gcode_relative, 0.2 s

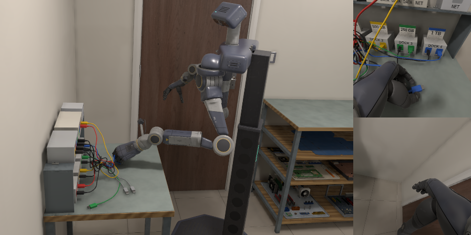R 390 -279 133, 0 0 -100, 100 0 0, 96, tips 15 -12 123, 21 106 124, 4 106 125, -13 107 122, -28 104 102. L 446 362 24, 49 -42 -76, -65 -76 0, 11, tips 15 -28 124, 15 -65 125, 6 -43 74, -10 -40 66, -22 -40 59. Base. Camera -224 1760 834, 26 -90 -36, -95 -30 8

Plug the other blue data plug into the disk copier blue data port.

T2 G91 G1 X0.8 Y-1.3 Z-6.5 A0.0 B0.0 C0.0 S10.7
